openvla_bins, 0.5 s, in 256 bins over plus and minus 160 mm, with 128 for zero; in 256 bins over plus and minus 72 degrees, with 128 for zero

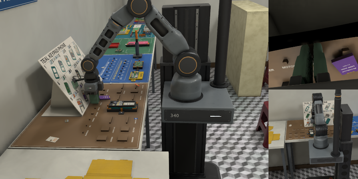R -190 52 1276, 6 91 41, 11 -42 90, 6. Base. Camera 580, -6 -91 -41

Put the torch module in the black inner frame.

155 106 99 128 128 128 19 128 128 128
